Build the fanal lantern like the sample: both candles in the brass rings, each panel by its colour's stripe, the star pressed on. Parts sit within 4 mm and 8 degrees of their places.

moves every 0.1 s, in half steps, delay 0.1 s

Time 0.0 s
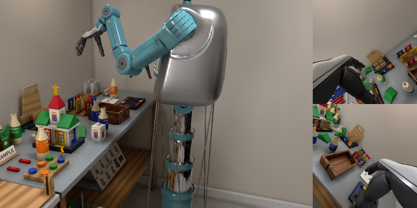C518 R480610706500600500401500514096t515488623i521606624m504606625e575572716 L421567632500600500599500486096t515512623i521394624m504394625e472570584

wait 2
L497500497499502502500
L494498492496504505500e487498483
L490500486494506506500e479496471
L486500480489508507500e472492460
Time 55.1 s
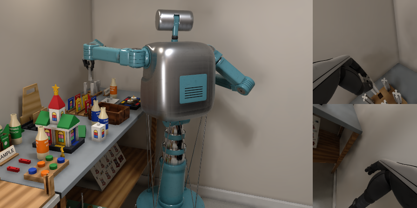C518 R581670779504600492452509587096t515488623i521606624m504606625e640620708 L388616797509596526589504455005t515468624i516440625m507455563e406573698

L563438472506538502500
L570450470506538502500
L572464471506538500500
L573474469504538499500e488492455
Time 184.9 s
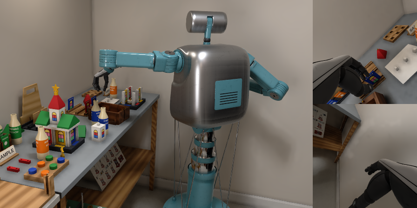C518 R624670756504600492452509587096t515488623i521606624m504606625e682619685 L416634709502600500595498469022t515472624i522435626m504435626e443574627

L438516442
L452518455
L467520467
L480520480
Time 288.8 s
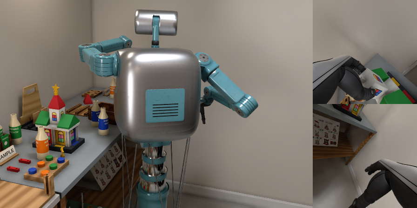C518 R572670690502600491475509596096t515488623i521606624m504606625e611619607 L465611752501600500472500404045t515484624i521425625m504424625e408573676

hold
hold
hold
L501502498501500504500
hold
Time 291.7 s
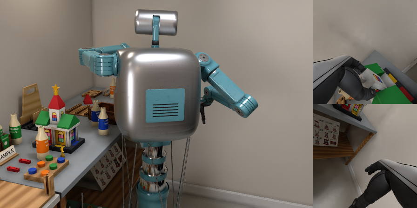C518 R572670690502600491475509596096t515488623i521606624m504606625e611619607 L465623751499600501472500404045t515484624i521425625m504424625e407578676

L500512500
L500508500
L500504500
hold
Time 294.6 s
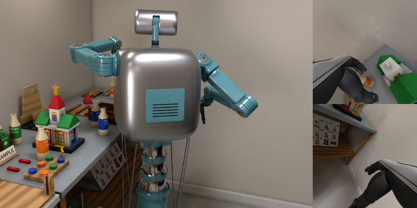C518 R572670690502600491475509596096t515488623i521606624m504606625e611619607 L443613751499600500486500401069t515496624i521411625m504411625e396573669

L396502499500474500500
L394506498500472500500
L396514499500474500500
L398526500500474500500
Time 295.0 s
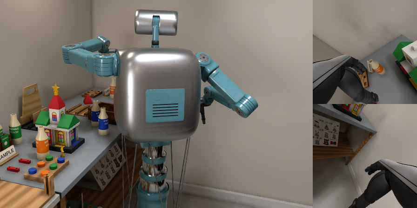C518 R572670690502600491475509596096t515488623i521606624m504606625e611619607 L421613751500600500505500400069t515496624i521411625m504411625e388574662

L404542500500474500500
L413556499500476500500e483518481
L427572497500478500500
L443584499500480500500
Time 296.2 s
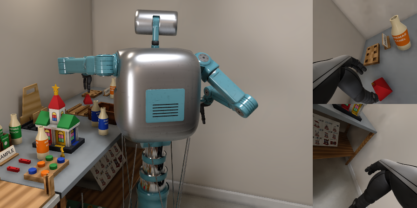C518 R572670690502600491475509596096t515488623i521606624m504606625e611619607 L391646750500600500536500407069t515496624i521411625m504411625e384588656

L500502500
hold
hold
L501512498
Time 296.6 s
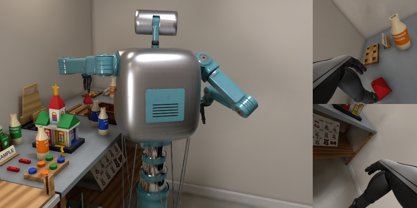C518 R572670690502600491475509596096t515488623i521606624m504606625e611619607 L391647750500600500536500407069t515496624i521411625m504411625e384589656

L501524498
L503538499e506510502
L502548501
L500554500
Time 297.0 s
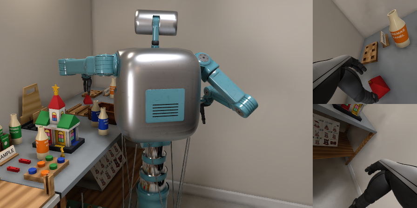C518 R572670690502600491475509596096t515488623i521606624m504606625e611619607 L391653750500600500536500407069t515496624i521411625m504411625e386591657

L501554498
L501548498
L500542500
L500532500
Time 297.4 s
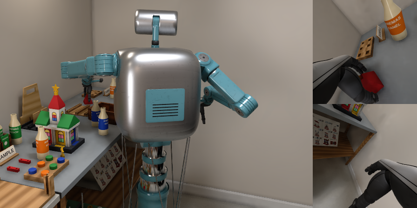C518 R572670690502600491475509596096t515488623i521606624m504606625e611619607 L391664750500600500536500407069t515496624i521411625m504411625e388596658

L500522500
hold
L500506500
L500506500
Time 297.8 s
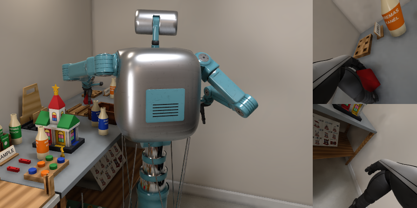C518 R572670690502600491475509596096t515488623i521606624m504606625e611619607 L391667750500600501536501407069t515496624i521411625m504412625e389598658

hold
Lt500497500i500503500m500503500
Lt500495500i500505500m500505500
Li500505500
Lt500495500i500505500m500505500
Lt500495500i500505500m500505500
Lt500495500i500505500m500505500
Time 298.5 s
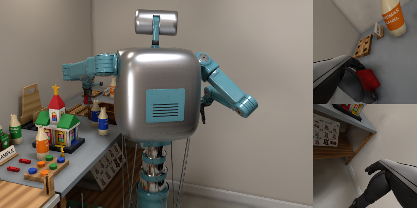C518 R572670690502600491475509596096t515488623i521606624m504606625e611619607 L391667750500600500536500407062t515493624i521416625m504416625e389598658

L501506498500500500500t500495500i500505500m500505500
Lt500495500i500505500m500504500
Lt501494500i500505500m500504500
Li500505500m500504500
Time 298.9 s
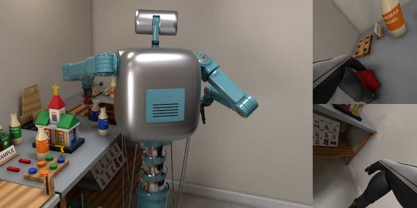C518 R572670690502600491475509596096t515488623i521606624m504606625e611619607 L391667750500600501536501407055t514491624i521420625m504422625e389598658

Lm500504500
Lt500499500i500505500m500499500
Li500505500
Lt500498500i500501500m499500500
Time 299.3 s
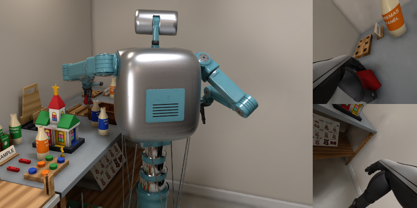C518 R572670690502600491475509596096t515488623i521606624m504606625e611619607 L391667750500600501536501407052t515490624i521423625m504423625e389598658

Lt501493500i500502500m500502500
Lt501489500i500505500m500504500
Lt501487499i500507499m500504499
L499500497
L499494497t501488499i500508499m500505499
L500484500
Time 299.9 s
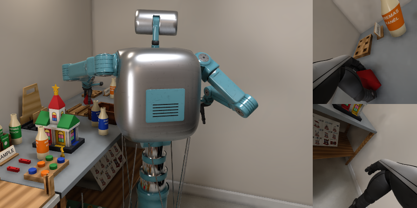C518 R572670690502600491475509596096t515488623i521606624m504606625e611619607 L391667750500600501536501407050t515488624i521423625m504423625e388598658

L499476502
L500484500
hold
hold
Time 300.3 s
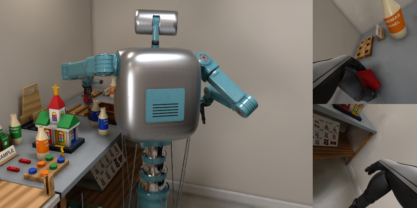C518 R572670690502600491475509596096t515488623i521606624m504606625e611619607 L391663750500600501536501407049t515488624i521423626m504424625e387596657

L500486500
L500470500
L502444501500502500500e486468497
L506420500500506500500e482456496
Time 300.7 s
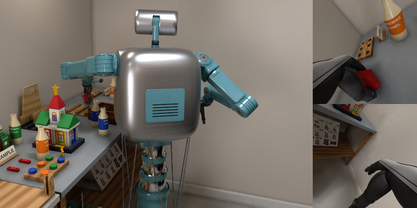C518 R572670690502600491475509596096t515488623i521606624m504606625e611619607 L391659750500600500536500407049t515488624i521423626m504424625e386593657

L513402500500512500500
L519396500500518500500
L525396501498520499500
L535396502498522499500
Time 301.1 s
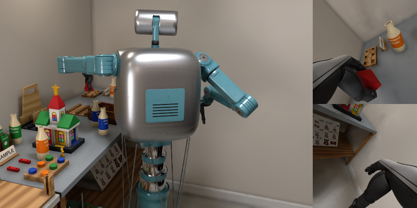C518 R572670690502600491475509596096t515488623i521606624m504606625e611619607 L393641750500600501528501404049t515488624i521423626m504424625e383586655

L551402501500524500500
L563412501500526500500e507458511
L578426502500526500500
L590442503500526500500
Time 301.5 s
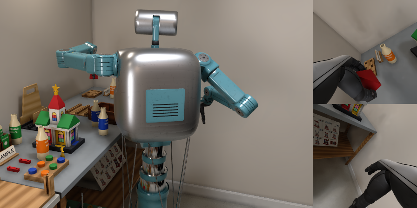C518 R572670690502600491475509596096t515488623i521606624m504606625e611619607 L404620750500600501511501401049t515488624i521423626m504424625e383577657

L600460504500526500500
L605476504498526499500
L607488502499526497500e533492531
L609496503501524498500e537494532
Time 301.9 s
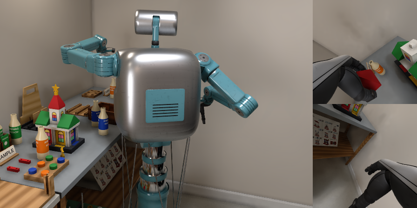C518 R572670690502600491475509596096t515488623i521606624m504606625e611619607 L427611751500600500489500401049t515488624i521423626m504424625e390573664

L609502503500522500500e543498535
L609506503500520500500e545500533
L601506502500518500500
L589506502501514498500
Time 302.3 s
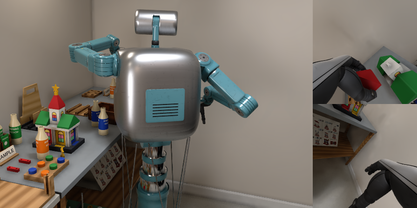C518 R572670690502600491475509596096t515488623i521606624m504606625e611619607 L448611751500600500475500403049t515488624i521423626m504424625e398572670

L570510502
L551512501
L532512501500500500500t499488499
L516510502
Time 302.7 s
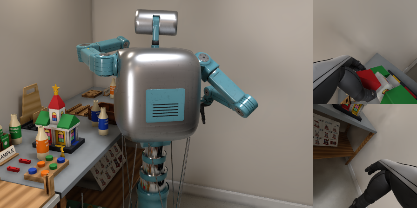C518 R572670690502600491475509596096t515488623i521606624m504606625e611619607 L463613751501600500469501405049t515488624i521423626m504424625e406573675

L506506500
hold
hold
L500502500
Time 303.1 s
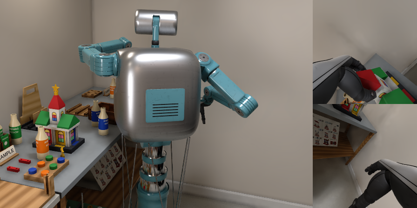C518 R572670690502600491475509596096t515488623i521606624m504606625e611619607 L466614751500600501469501405049t514488624i521424626m504424625e407574676

L500504500500498500500
L499504497502496501500t501488499
L499504497
L498504499
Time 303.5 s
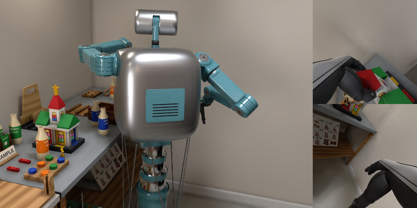C518 R572670690502600491475509596096t515488623i521606624m504606625e611619607 L465615751500600501471501404049t514488624i521424626m504424625e407574675

L500506500
L500506500
L500506500
L500508500
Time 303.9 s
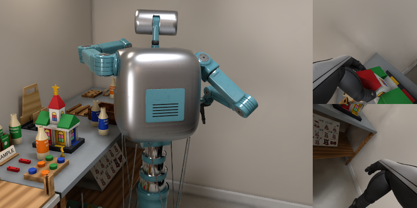C518 R572670690502600491475509596096t515488623i521606624m504606625e611619607 L465616751500600501471501404049t514488624i521424626m504424625e407575675

L500508500
L500508500
L500508500t502488499
L500510500
